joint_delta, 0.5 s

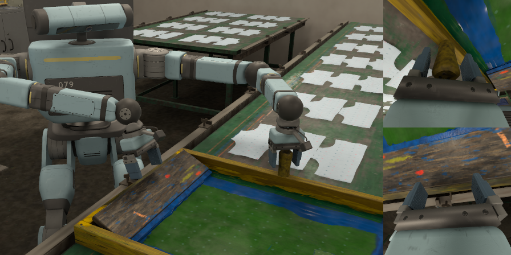R joints 98 -2 -101 73 -89 64 28, 635 167 104, 23 25 -94, 75 -67 0, 94. L joints 88 61 -87 72 89 -91 7, 666 587 100, 0 0 -100, -7 -100 0, 64. Torso joints 229. Camera 1741 43 684, -90 21 -38, 22 98 1

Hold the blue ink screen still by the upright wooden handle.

R485498489499487486504500 L500500500500500500500488
